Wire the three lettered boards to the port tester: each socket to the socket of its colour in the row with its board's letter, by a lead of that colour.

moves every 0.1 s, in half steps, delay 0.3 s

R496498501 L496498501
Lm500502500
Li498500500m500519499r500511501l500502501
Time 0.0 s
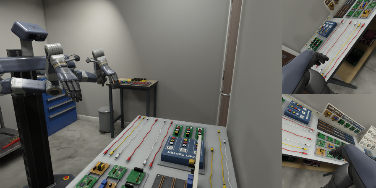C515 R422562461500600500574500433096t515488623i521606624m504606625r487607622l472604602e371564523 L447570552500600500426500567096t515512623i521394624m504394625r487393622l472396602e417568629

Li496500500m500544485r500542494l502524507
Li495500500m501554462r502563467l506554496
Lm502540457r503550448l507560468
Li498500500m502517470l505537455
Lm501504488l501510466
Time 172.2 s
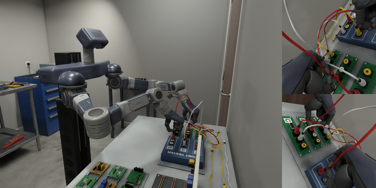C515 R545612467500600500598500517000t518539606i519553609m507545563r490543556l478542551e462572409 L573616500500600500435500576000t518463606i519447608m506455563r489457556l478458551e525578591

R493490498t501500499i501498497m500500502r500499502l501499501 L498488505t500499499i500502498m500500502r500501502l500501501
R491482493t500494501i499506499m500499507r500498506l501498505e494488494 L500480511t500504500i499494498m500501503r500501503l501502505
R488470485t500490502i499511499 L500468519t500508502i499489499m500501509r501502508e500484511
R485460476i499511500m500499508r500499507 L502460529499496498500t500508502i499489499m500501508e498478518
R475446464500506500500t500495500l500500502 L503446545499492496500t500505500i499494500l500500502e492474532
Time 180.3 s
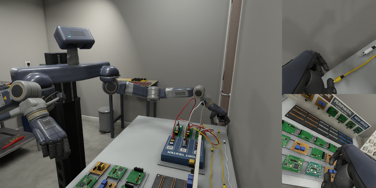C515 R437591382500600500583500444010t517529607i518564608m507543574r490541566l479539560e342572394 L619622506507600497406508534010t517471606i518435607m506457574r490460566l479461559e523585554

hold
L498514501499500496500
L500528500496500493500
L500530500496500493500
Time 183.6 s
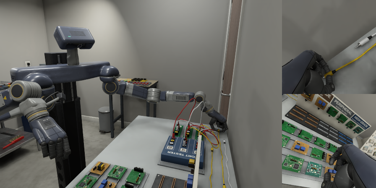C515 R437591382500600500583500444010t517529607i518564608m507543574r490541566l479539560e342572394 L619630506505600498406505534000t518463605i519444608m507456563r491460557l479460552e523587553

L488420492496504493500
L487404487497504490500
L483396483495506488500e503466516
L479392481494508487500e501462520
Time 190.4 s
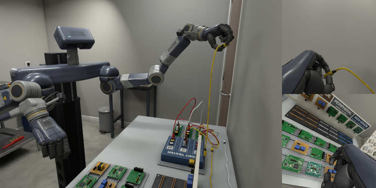C515 R436591382500600500583500444010t517529607i518564608m507543574r490541566l479539560e342572394 L583505431531571437469570564000t518463605i519444608m507455563r490457556l478458551e523545515

L423496504500502500500
L415500511500504500500
L405500514
L399504516
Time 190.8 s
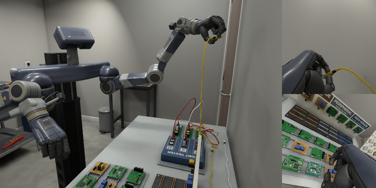C515 R436591382500600500583500444010t517529607i518564608m507543574r490541566l479539560e342572394 L573499429530571436470571564000t518463605i519444608m507455563r490457556l478458551e523545514

L397506520500502500500
L396508521e506512513
L395508524501504502500e504504515
L398510525
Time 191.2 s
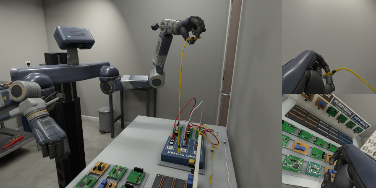C515 R436591382500600500583500444010t517529607i518564608m507543574r490541566l479539560e342572394 L553500431530570436471571564000t518463605i519444608m507455563r490457556l478458551e525551517

L400510526t504477485i506525477
L404510525
L410510523
L417508522e496482498
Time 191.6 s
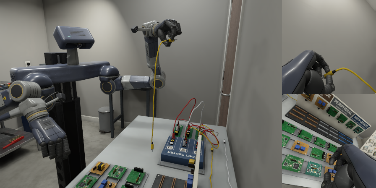C515 R436591382500600500583500444010t517529607i518564608m507543574r490541566l479539560e342572394 L530502436529570435472571565000t518463605i519444608m507455563r490457556l478458551e526553520

L424508521e494476499
L433508519
L440506519
L449504517
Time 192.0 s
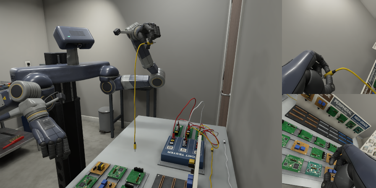C515 R436591381500600500583500444010t517529607i518564608m507543574r490541566l479539560e342572394 L510504441528570435472571565000t518463605i519444607m507455563r490457556l478458551e526550519

L456504513
L463504512
L472502510
L481500508e496500483
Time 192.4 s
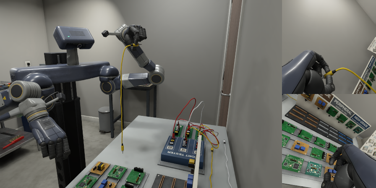C515 R436591382500600500583500444010t517529607i518564608m507543574r490541566l479539560e342572394 L497506444528571435472571565000t518463605i519444607m507455563r490457556l478458551e524545518

L487500506
L493504504
L497520505
L501540507501500502500
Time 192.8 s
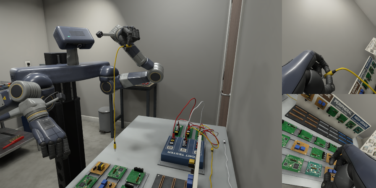C515 R436591382500600500583500444010t517529607i518564608m507543574r490541566l479539560e342572394 L490507446528571435472571565000t518463605i519444607m507455563r490457556l478458551e522543514

L503566510504500505500
L507586515508498509500e518558519
L513582528512498518500e519540552
L520570546517498527500e517518587
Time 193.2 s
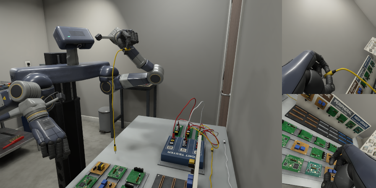C515 R436591381500600500583500444010t517529607i518564608m507543574r490541566l479539560e342572394 L490511446528571436472570565000t518463605i519444607m507455563r490457556l478458551e523546514

L528556565520498530500e514516605
L535546580520498533500e508528607
L541540588520500533500e498534616
L544540591520502533500e486538618
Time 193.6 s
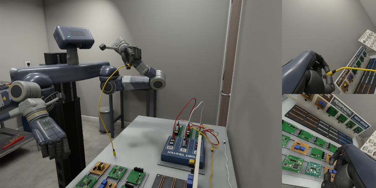C515 R436591381500600500583500444010t517529607i518564608m507543574r490541566l479539560e342572394 L493529451519580442462560571000t518463605i519444607m507455563r490457556l478458551e527554525

L544540594518502532500e474540615
L541540593519500529500e465536612
L540544592520498527500e458532603
L538548590522498523500e446520602
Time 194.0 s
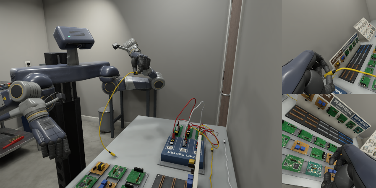C515 R436591382500600500583500444010t517529607i518564608m507543574r490541566l479539560e342572394 L501539470498589455450538578000t518463605i519444607m507455563r490457556l478458551e527562550

L536554587524498519500e433506605
L533556584524496516500e433502589
L532558583524496514500e438502569
L532564580525496511500e447510552
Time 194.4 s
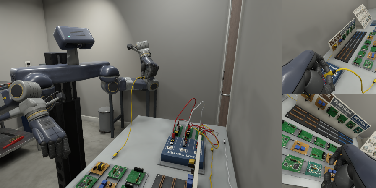C515 R436591382500600500583500444010t517529607i518564608m507543574r490541566l479539560e342572394 L509550490480593468443516581000t518463605i519444607m507455563r490457556l478458551e517569574

L531568578528494508500e457516539
L527570576528494505500e453502537
L526570575529492504500e451502538
L523572575528492503500t505477486i507525476e459510526
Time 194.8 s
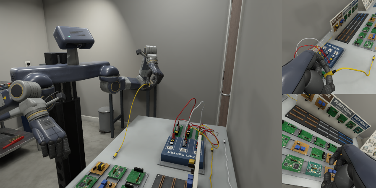C515 R436591382500600500583500444010t517529607i518564608m507543574r490541566l479539560e342572394 L516563509470594484441495580000t518463605i519444607m507455563r490457556l478458551e504570591

L523576572527492501500e464520519
L522578570526488500500e461528519
L518582568523484496500e456532519
L512584565519482495500e449538517
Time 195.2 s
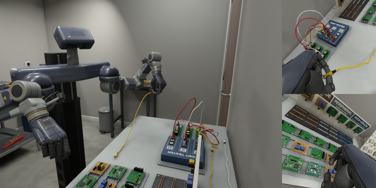C515 R436591382500600500583500444010t517529607i518564608m507543574r490541566l479539560e342572394 L522579526466594502437476574000t518463605i519444607m507455563r490457556l478458551e494573598

L506582557514478491500e442550512
L501582548511474488500e450594490
L495576535506472485500e462648451
L492568525500470482500e464668416
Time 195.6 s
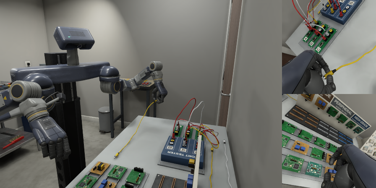C515 R437591382500600500583500444010t517529607i518564608m507543574r490541566l479539560e342572394 L526597542466593514429465561000t519463605i519444607m507455563r490457556l478458551e484580602

L491564518496472480500e458660390
L490564516496476480500e450640370
L489556512496480480500e451608369
L491544508496484483500e458574387
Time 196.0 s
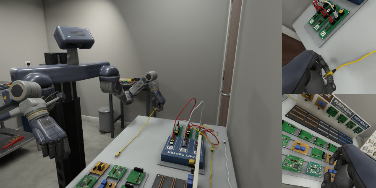C515 R437591382500600500583500444010t517529607i518564608m507543574r490541566l479539560e342572394 L526614550473596511415471543000t520463605i519444607m507455563r490457556l478458551e473608593

L495532504497490487500t502477486i507525477e468546415
L498522504498494491500e480524441
L498512504499496496500e488512466
L498504501
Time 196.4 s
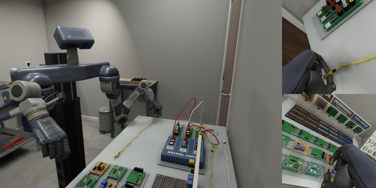C515 R436591382500600500583500444010t517529607i518564608m507543574r490541566l479539560e342572394 L525627552486599504406485530000t520463605i519444607m507455563r490457556l478458551e463632566

hold
hold
hold
hold
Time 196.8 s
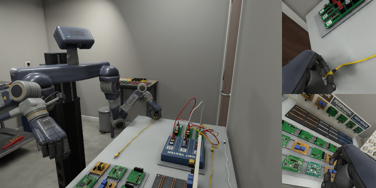C515 R436591382500600500583500444010t517529607i518564608m507543574r490541566l479539560e342572394 L525630552490599503404490527000t520463605i519444607m507455563r490457556l478458551e460636558

Lt501482491i505520484
Lt500494497i502508495
Lt500501500i500499500
Lt500502500i499498500
Lt500503501i499497500
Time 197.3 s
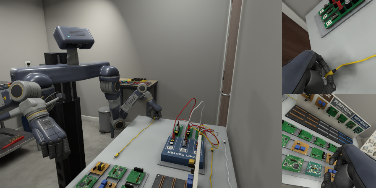C515 R436591382500600500583500444010t517529607i518564608m507543574r490541566l479539560e342572394 L525630552490599503404489527000t520464606i519444607m507455563r490457556l478458551e460636558

Lt500503501i499497500
Lt499505500i499494500m500501505r500500503l501502502
Lt499503499m500502507r500501504l500501503
Lm500501508r500502507l500502505
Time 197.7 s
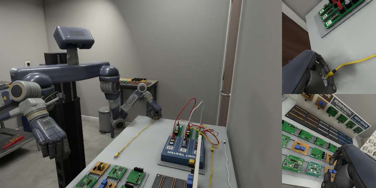C515 R436591382500600500583500444010t517529607i518564608m507543574r490541566l479539560e342572394 L525630552490599503404489527003t519467606i518441607m507455563r490457556l478458551e460636558

Lt499500500m500500506
Lr500499503
Lm500499502r500500502l501500502
L498498501r500500502
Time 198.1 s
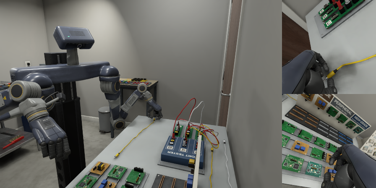C515 R436591382500600500583500444010t517529607i518564608m507543574r490541566l479539560e342572394 L525630552490599503404489527009t518471606i518436607m507457571r490459562l478460555e460636558

L498490501l500500502
L498480501r500501501l500500502e519494513
L501466502m500500501e530488524
L503450500499500498500e533470561
L509426498499500496500e537442604
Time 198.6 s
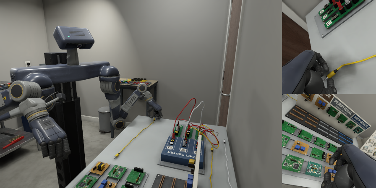C515 R436591382500600500583500444010t517529607i518564608m507543574r490541566l479539560e342572394 L525629552490599503404489527009t518471606i518436607m507456574r490459565l479461558e460636559

L512408495499502496500e547416619
L518398490496502493500e560406601
L526398484497502490500e569410570
L535400479496502485500e573418544
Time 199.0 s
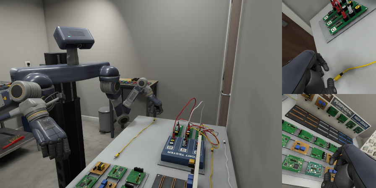C515 R436591382500600500583500444010t517529607i518564608m507543574r490541566l479539560e342572394 L526618552492600503404491527009t518471606i518436607m507456574r490460566l478461560e467629572

L538408477494504484500e566430523
L524444485
hold
L498498504499500498500
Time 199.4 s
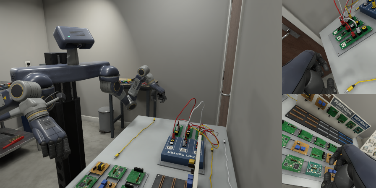C515 R436591382500600500583500444010t517529607i518564608m507543574r490541566l479539560e342572394 L532596548499600501404499529009t518471606i518436607m507456574r490460566l478461560e482609589

hold
L502494499499500498500t500496500i501504500
L524466485497502490500t500495500
L548434473495504481500i501505500
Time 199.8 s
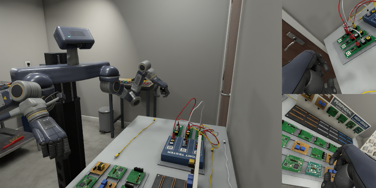C515 R436591382500600500583500444010t517529607i518564608m507543574r490541566l479539560e342572394 L536589546503600499405503530009t518471606i518436607m507456574r490460566l478461560e487603590

L562424465494504477500i500505500
L566428461493506472500t500499500i500505500
L571436460491506471500t500498500i500505500e536474483
L572440458491506471500t500498500i501505500e533480480
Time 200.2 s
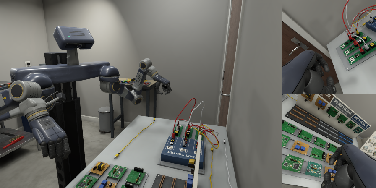C515 R436591382500600500583500444010t517529607i518564608m507543574r490541566l479539560e342572394 L541581543510599497406511532003t518466606i519440608m507456574r490460566l478461560e493599589

L575446456491506471500t500497500i501505500e535486473
L580454452493504472500t500497500e536494468
L584462451492504475500t500497500e533492468
L586468450494504477500t500496500
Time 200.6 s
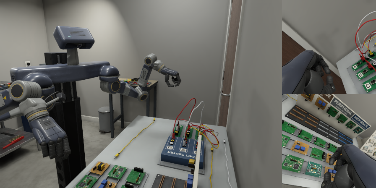C515 R436591382500600500583500444010t517529607i518564608m507543574r490541566l479539560e342572394 L558566534530595490412531534000t518464606i519446608m507456574r490460566l478461560e502592586

L587478449493504479500t500495500
L587490446495502481500t500500499
L589504444496500485500t500498498i500503498m500500498r500500499l500500499
L589516444495500488500m500500497r500500497l500500497e524502457
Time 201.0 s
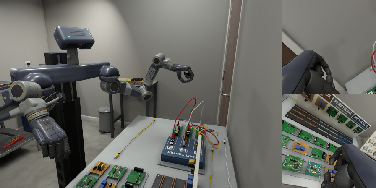C515 R437591382500600500583500444010t517529607i518564608m507543574r490541566l479539560e342572394 L577557523546587484420548535000t518461607i520449608m507456574r490460566l478461560e510589578

L586530447m500500497
L582542448499500496500m500500497r500500497l501500497
L574560452m500500497r500499498l501499498
L565576459501500502500
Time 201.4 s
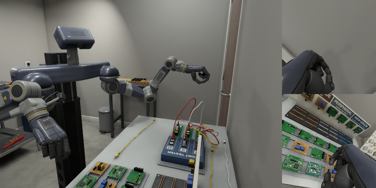C515 R437591382500600500583500444010t517529607i518564608m507543574r490541566l479539560e342572394 L600558509555581480426558535000t517460606i519449608m507456572r490460564l478461558e517589566

L547590472504500507500r500499499
L530602483503500510500e496526483
L515608493503498513500e488532492
L504610499504498515500e486534493
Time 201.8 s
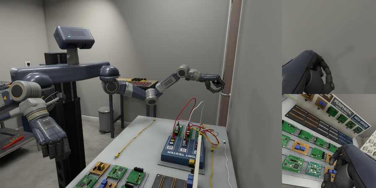C515 R437591382500600500583500444010t517529607i518564608m507543574r490541566l479539560e342572394 L614569499555581481427558535000t517460606i519449608m507456569r490459561l479460555e520591558

L500608500506500516500t500498499
L499608498506500516500
L501606494507500518500m499500499
L499602486507500518500
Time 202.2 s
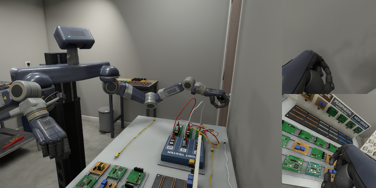C515 R436591382500600500583500444010t517529607i518564608m507543574r490541566l479539560e342572394 L618592497547587484421549536000t517460606i519449608m507456569r490459561l479460555e518597556

L491578455505500519500
L482552424507500518500e519486453
L479526421507500515500t500499499i500501499
L482510437503500510500
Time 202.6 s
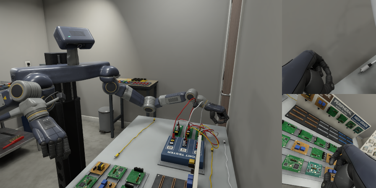C515 R436591382500600500583500444010t517529607i518564608m507543574r490541566l479539560e342572394 L618616495535593488415537538000t517460606i519449608m506456568r490459561l479460555e516603552

L486504457502500506500
L488500473501500504500
L494498487
L497498497
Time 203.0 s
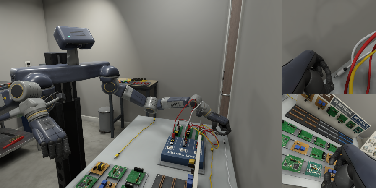C515 R436591381500600500583500444010t517529607i518564608m507543574r490541566l479539560e342572394 L614624480524597492412525540000t517461606i519449607m506456568r490459561l479460555e519600543

hold
hold
hold
hold
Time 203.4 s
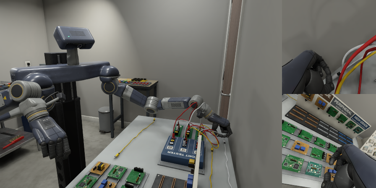C515 R436591382500600500583500444010t517529607i518564608m507543574r490541566l479539560e342572394 L613624476522597492411523540000t517461606i519449607m506456568r490459561l479460555e520599540

Li501502499
hold
L498504501500494500500t500500499i500499500m500500501
L498510501497488500500t501505500i499493500m500500503r500500502l500500502
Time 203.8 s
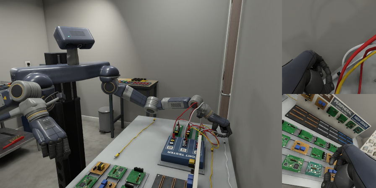C515 R436591382500600500583500444010t517529607i518564608m507543574r490541566l479539560e342572394 L613624476522597492411523540000t517461606i519449607m506456568r490459561l479460555e520599540

L497510503497490500500t500509501i498488501m500500505l500502503
L498504501t500509502i498488500m500500505
L498504501501498504500t500506500r499500502l500501502
L498510501502500509500i499497500
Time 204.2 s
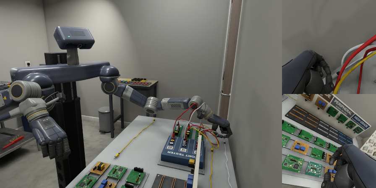C515 R436591382500600500583500444010t517529607i518564608m507543574r490541566l479539560e342572394 L613626476522597492410524536000t517462606i519447607m506456569r490459561l479460556e520600540

L498516501503500510500r500500502l500500501
L498520501503500510500r500500502
L494516502503500510500
L490508503503500510500
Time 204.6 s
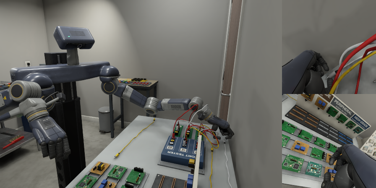C515 R436591382500600500583500444010t517529607i518564608m507543574r490541566l479539560e342572394 L613628476519598493408521534010t518471606i518435608m506456574r490459564l479461559e520600539

L491504505505500512500
L493504504505500512500
L494504502503500510500
hold
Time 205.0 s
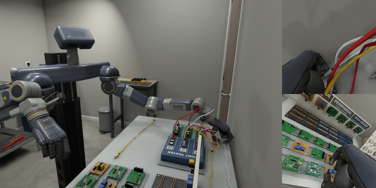C515 R436591382500600500583500444010t517529607i518564608m507543574r490541566l479539560e342572394 L611631477511599496407512534010t518471606i517435608m506456574r490459566l478461559e521598536

Lt500500501
hold
hold
hold
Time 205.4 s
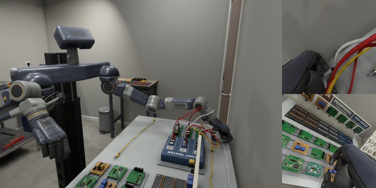C515 R436591382500600500583500444010t517529607i518564608m507543574r490541566l479539560e342572394 L610632477505600498406505535010t518471606i517435608m506456574r490459566l478461559e522596534

hold
hold
Lt500496500i501505500
hold
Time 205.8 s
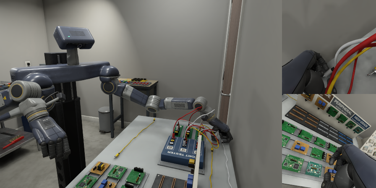C515 R436591382500600500583500444010t517529607i518564608m507543574r490541566l479539560e342572394 L610632477505600498406505535010t518471606i517435608m506456574r490459566l478461559e522596534

Lt500496500i501505500
Li500505500
Li500505500
Lt500498500i500505500
